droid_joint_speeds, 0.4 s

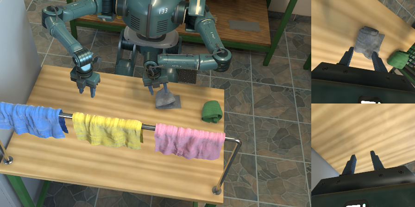R joints 107 36 -98 80 -77 94 -122, 532 -205 1004, 0 0 -100, 25 97 0, 43. L joints 91 24 -93 109 91 -102 94, 381 92 897, -5 24 -97, -16 96 24, 55. Torso joints 335. Base. Camera 1476 117 2210, -61 -2 -79, -12 99 7

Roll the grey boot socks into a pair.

[0.00, 0.00, 0.00, 0.00, 0.00, 0.00, 0.00, 0.61, -0.05, 0.02, -0.04, 0.04, -0.07, 0.04, -0.02, 0.50, 0.000, 0.000, 0.000, 0.000]
